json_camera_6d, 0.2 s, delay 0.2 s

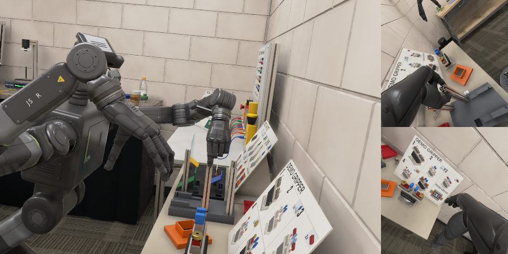R -104 82 684, -10 97 20, 99 12 -8, 96, tips 15 -12 123, 21 106 124, 4 106 125, -13 107 122, -28 104 102. L 65 114 1119, -10 98 17, 12 -16 98, 6, tips 15 -32 124, 15 -62 125, 7 -45 63, -10 -42 56, -22 -41 51. Base. Camera 524, 10 -97 -20
{"right": {"position": [-0.104, 0.082, 0.684], "rotation": [0.102, -0.194, 0.976, 0.990, 0.117, -0.080], "gripper": 0.096, "thumb": [0.015, -0.012, 0.123], "index": [0.021, 0.106, 0.124], "middle": [0.004, 0.106, 0.125], "ring": [-0.013, 0.107, 0.122], "little": [-0.028, 0.104, 0.102]}, "left": {"position": [0.065, 0.114, 1.119], "rotation": [-0.988, -0.121, 0.099, 0.117, -0.160, 0.980], "gripper": 0.006, "thumb": [0.015, -0.032, 0.124], "index": [0.015, -0.062, 0.125], "middle": [0.007, -0.045, 0.063], "ring": [-0.010, -0.042, 0.056], "little": [-0.022, -0.041, 0.051]}, "base": [0.000, 0.000, 0.000]}

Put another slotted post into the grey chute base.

{"right": {"position": [-0.105, 0.082, 0.683], "rotation": [0.102, -0.194, 0.976, 0.990, 0.117, -0.080], "gripper": 0.096, "thumb": [0.015, -0.012, 0.123], "index": [0.021, 0.106, 0.124], "middle": [0.004, 0.106, 0.125], "ring": [-0.013, 0.107, 0.122], "little": [-0.028, 0.104, 0.102]}, "left": {"position": [0.064, 0.119, 1.122], "rotation": [-0.987, -0.125, 0.098, 0.116, -0.146, 0.983], "gripper": 0.000, "thumb": [0.016, -0.043, 0.121], "index": [0.017, -0.052, 0.122], "middle": [0.007, -0.045, 0.063], "ring": [-0.010, -0.042, 0.056], "little": [-0.021, -0.040, 0.052]}, "base": [0.000, 0.000, 0.000]}
